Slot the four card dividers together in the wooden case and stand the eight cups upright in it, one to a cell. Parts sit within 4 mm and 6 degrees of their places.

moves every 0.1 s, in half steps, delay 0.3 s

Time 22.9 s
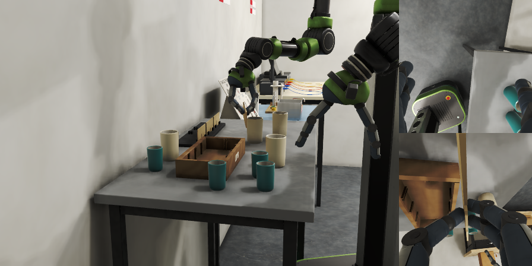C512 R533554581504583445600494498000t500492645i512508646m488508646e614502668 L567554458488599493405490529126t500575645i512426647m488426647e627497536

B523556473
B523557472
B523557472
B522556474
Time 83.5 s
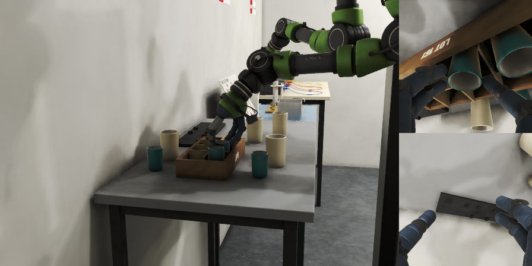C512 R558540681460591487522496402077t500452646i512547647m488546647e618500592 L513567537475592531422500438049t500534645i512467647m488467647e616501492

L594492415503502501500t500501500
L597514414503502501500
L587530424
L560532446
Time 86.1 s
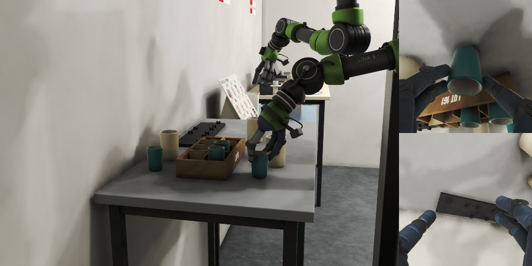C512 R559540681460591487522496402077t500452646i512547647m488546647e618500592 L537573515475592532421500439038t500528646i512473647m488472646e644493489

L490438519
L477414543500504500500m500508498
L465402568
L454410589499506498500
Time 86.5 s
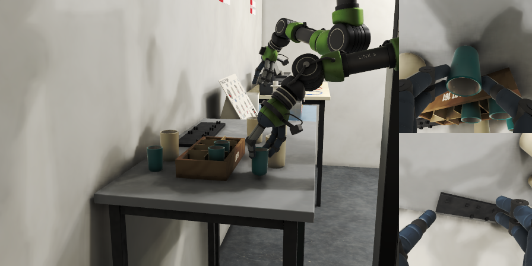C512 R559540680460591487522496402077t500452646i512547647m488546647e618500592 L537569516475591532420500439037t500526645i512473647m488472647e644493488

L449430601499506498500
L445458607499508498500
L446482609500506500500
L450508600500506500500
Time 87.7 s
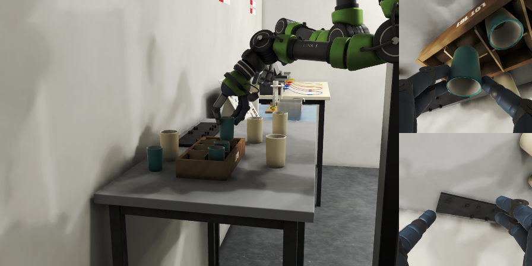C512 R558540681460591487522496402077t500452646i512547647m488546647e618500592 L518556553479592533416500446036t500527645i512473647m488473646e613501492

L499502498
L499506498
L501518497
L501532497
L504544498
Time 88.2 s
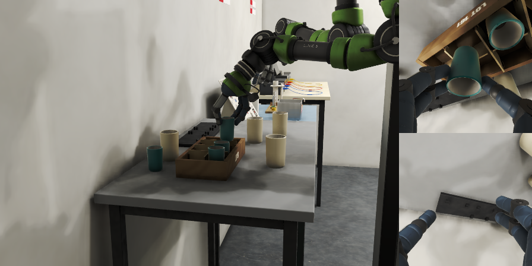C512 R559540681460591487522496402077t500452646i512547647m488546647e618500592 L518556553479592533416500446036t500527645i512473647m488473646e613501492

L502550499
L502548499
L502544499
L502530499
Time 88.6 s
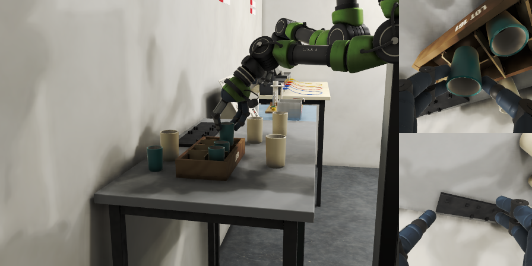C512 R559540681460591487522496402077t500452646i512547647m488546647e618500592 L517560553479592533416500446036t500527645i512473647m488473646e613501492

L502518499
hold
hold
hold
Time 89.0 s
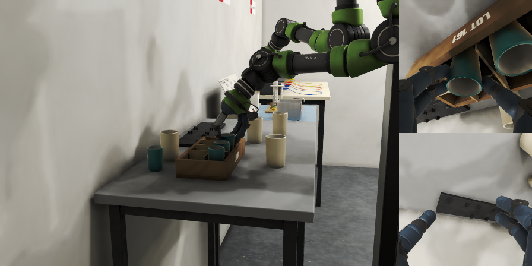C512 R559540681460591487522496402077t500452646i512547647m488546647e618500592 L517569553479592533416500446036t500527645i512473647m488473646e612501493

L502500499500504500500t500494499i500506499m500506499
L502500499500506500500t500498500i500502500m500502500
Lt500501500i500499500m500499500
L503498496t500502500i500498500m500498500
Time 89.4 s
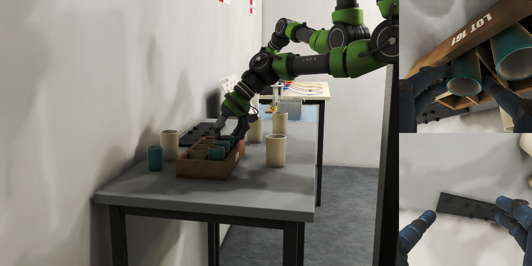C512 R559540681460591487522496402077t500452646i512547647m488546647e618500592 L517570553479592533416500446036t500527645i512473647m488473646e612501493

L504492498t500503500i500496500m500497500
L502484499t500504500i500496500m500496500
L499466498t500512500i500489500m500489500
L494450497
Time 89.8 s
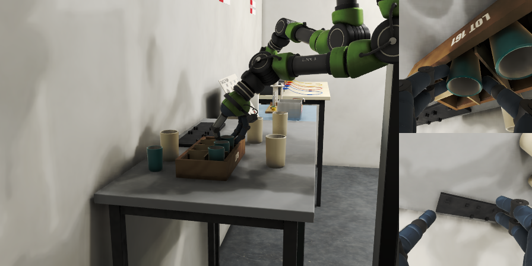C512 R559540681460591487522496402077t500452646i512547647m488546647e618500592 L517570552480592533415500448040t500529645i512471647m488471647e612501493

L472444490503500501500
L448450482
L416468472504502503500
L390484462505502504500
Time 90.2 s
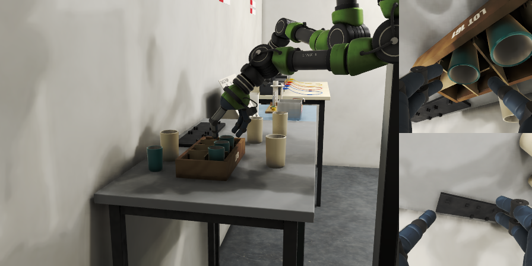C512 R559540681460591487522496402077t500452646i512547647m488546647e618500592 L517564552479592534415500448060t500539645i512462647m488462647e613501492

L374496457506502503500
L366500455507502505500
L365506453507502505500
L370512453
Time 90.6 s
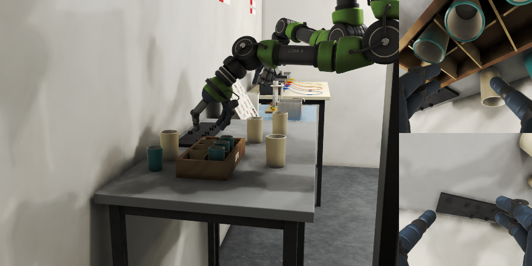C512 R559540681460591487522496402077t500452646i512547647m488546647e618500592 L504559548479591536414500449064t500541645i512460647m488460647e607502497

L383522457505500504500
L400528464505500504500
L433526474
L460518484
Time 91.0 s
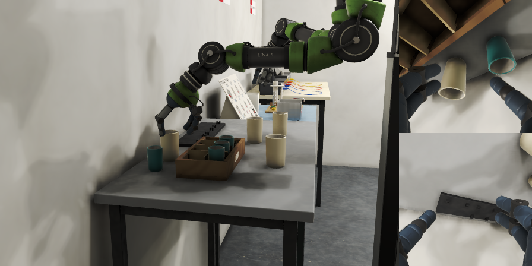C512 R558540681460591487522496402077t500452646i512547647m488546647e618500592 L478560540478589540413501450064t500541645i512460647m488460647e590501502

hold
hold
hold
hold
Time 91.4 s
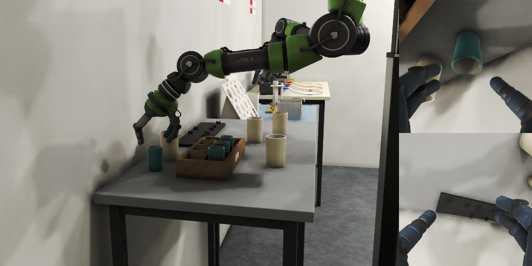C512 R558540681460591487522496402077t500452646i512547647m488546647e618500591 L466565535477588542413501450064t500541645i512460647m488460647e577497504

hold
L500506500t500496500i500504500m500504500
L500514500t500495500i500505500m500505500
L502528499t500495500i500505500m500505500
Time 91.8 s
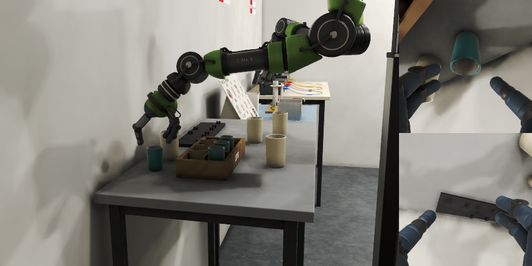C512 R559540681460591487522496402077t500452646i512547647m488546647e618500591 L465565535476588542413500450064t500541645i512460647m488460647e577497504

L502540499t500495500i500505500m500505500
L504538498501500502500t500495500i500505500m500505500
L502528499t500495500i500505500m500505500
Lt500495500i500505500m500505500
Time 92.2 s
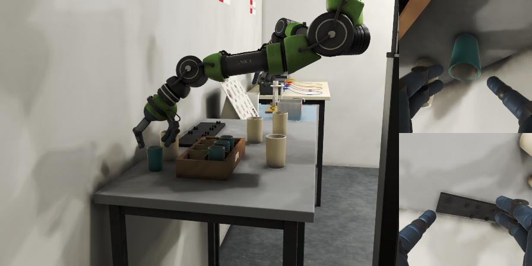C512 R558540681460591487522496402077t500452646i512547647m488546647e618500591 L465568535476588542413500450055t500536645i512465647m488464647e576497504

L502504499t500495500i500506500m500505500
Lt500495500i500506500m500505500
Lt500495500i500506500m500505500
Lt500499500i500501500m500501500
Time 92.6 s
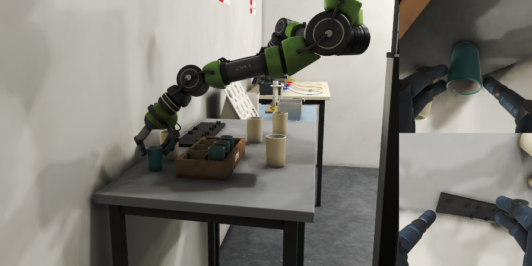C512 R558540681460591487522496402077t500452646i512547647m488546647e618500591 L465573535476587542413500450043t500530645i512470647m488470647e574496504

L502498499t500496499i500503499m500503499
L502494499t500492498i500506498m500505499
L503484501t500490497i500508498m500507498
L511460503500504500500i500507498
L524436512500510500500i500508498m500507498
L553412529500520500500
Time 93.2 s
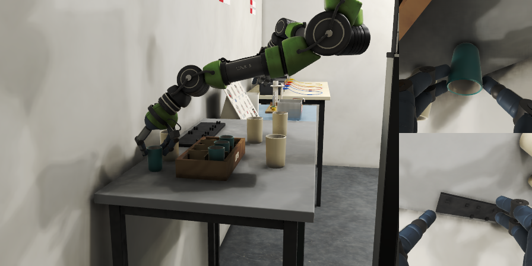C512 R558540681460591487522496402077t500452646i512547647m488546647e618500591 L465573535476587542413500450038t500528646i512473647m488473647e574497504

L582398545500530500500
L608400561500538500500
L622410570500544500500
L629438575499548498500
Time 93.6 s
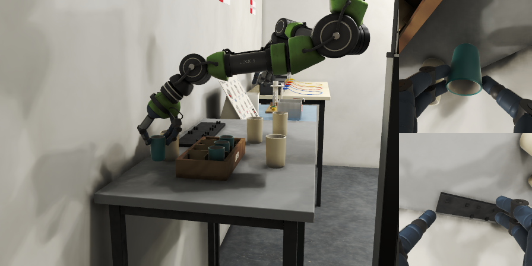C512 R558540681460591487522496402077t500452646i512547647m488546647e618500591 L469564538478587543411500455037t500527645i512473647m488473647e580498503

L630464577499550498500
L630492577499550498500
L629512575502548499500
L619534569502544499500
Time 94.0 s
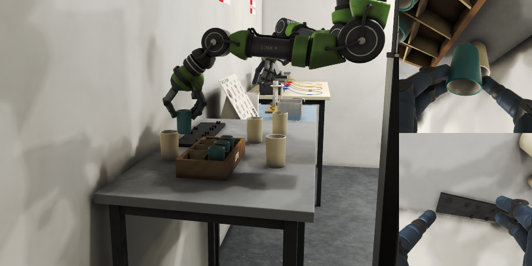C512 R559540681460591487522496402077t500452646i512547647m488546647e618500591 L486549547487588546403499474037t500527645i512473647m488473646e595501501

L605550558502538499500
L575548540500528500500
L546536523500516500500
L521518510502508499500
